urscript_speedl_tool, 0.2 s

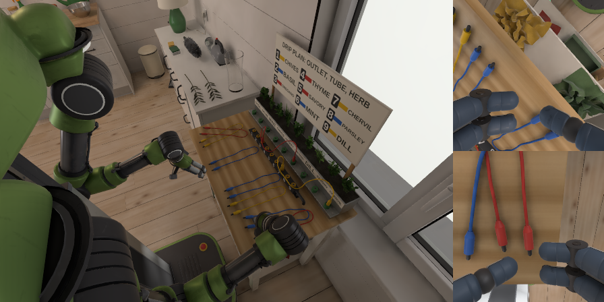R 61 791 245, -6 100 -3, 46 0 -89, 18, tips 0 -18 129, 12 17 131, -12 17 131. L -184 766 518, 49 87 -3, -76 44 47, 18, tips 0 18 129, 12 -17 131, -12 -17 131. Base. Camera 1608, -7 77 64, 100 9 0

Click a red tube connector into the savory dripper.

speedl(in_tool([0.009, -0.002, 0.103, 0.00, -0.01, 0.00]), a=5) # right
rq_move(217) # right
set_thumb([0.000, 0.000, 0.000]) # right
set_index([0.000, 0.000, 0.000]) # right
set_middle([0.000, 0.000, 0.000]) # right
speedl(in_tool([0.000, 0.000, 0.000, 0.00, 0.00, 0.00]), a=5) # left
rq_move(217) # left
set_thumb([0.000, 0.000, 0.000]) # left
set_index([0.000, 0.000, 0.000]) # left
set_middle([0.000, 0.000, 0.000]) # left
set_base([0.000, 0.000, 0.00])
